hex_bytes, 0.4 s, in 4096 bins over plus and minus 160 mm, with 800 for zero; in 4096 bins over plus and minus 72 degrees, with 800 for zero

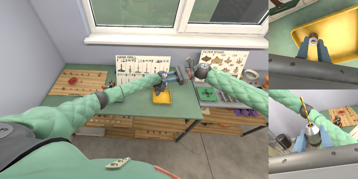R 165 489 459, -98 20 -6, -6 -1 100, 32. L 207 857 628, 0 100 1, 81 1 -59, 22. Base. Camera 896, 0 79 61, 100 0 0

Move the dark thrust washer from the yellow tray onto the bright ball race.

8047FC803800800800FFF7EE7DE7708007FF7F9D34800800800
